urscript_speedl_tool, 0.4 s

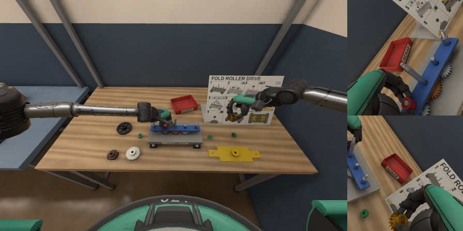R 277 399 354, 0 100 -1, -47 1 88, 15, tips 16 31 124, 24 60 125, 6 62 125, -10 43 56, -22 42 51. L -46 502 374, -1 100 1, -48 1 -88, 18, tips 14 -30 124, 24 -63 125, 6 -63 125, -10 -43 56, -22 -42 51. Base. Head 0 47. Camera 604, 0 75 66, 100 0 0

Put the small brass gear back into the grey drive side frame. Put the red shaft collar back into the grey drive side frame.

speedl(in_tool([0.114, 0.074, 0.014, 0.00, 0.00, 0.00]), a=5) # right
rq_move(253) # right
set_thumb([0.000, 0.000, 0.000]) # right
set_index([0.000, 0.000, 0.000]) # right
set_middle([0.000, 0.000, 0.000]) # right
set_ring([0.000, 0.000, 0.000]) # right
set_little([0.000, 0.000, 0.000]) # right
speedl(in_tool([-0.001, 0.001, -0.031, 0.00, 0.00, 0.02]), a=5) # left
rq_move(171) # left
set_thumb([0.000, 0.023, 0.000]) # left
set_index([0.001, -0.023, 0.000]) # left
set_middle([0.000, -0.024, 0.000]) # left
set_ring([0.000, 0.003, 0.004]) # left
set_little([0.000, 0.004, 0.006]) # left
set_base([0.000, 0.000, 0.000])
set_head([0.00, 0.00])
